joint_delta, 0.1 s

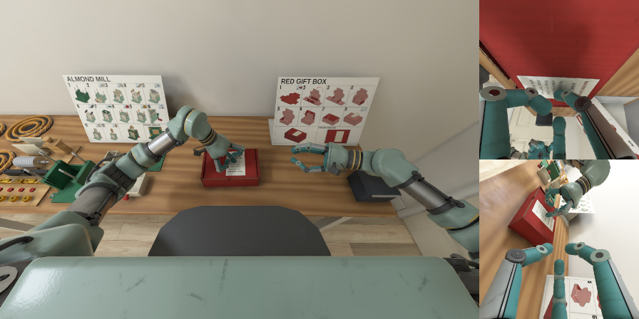R joints 9 63 -22 117 134 -46 2, 427 -195 173, 34 90 -28, 83 -15 53, 24, tips 0 -20 147, 17 10 147, -17 10 147. L joints 49 27 -54 107 -142 102 64, 459 22 87, 1 -49 -87, 85 46 -25, 11, tips 0 -2 146, 17 -10 108, -17 -9 108. Torso joints 412. Base. Head 0 55. Camera 97 -2 616, 57 0 -82, 0 -100 0

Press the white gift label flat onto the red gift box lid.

R499500500502498502501501t500500500i500500500m500500500 L493510503568484525541499t500501501i500500501m500500500 B500500500
